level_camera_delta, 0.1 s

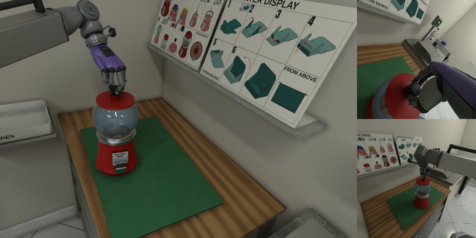R -168 320 691, 0 100 1, 78 0 -62, 27, tips 15 25 122, 24 67 123, 6 67 122, -8 28 65, -17 31 57. Base. Camera 646, 6 51 86, 99 -12 0

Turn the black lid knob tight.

R500500500500527501485t503519494i499491498m499492498r500500499l500500501 B500500500
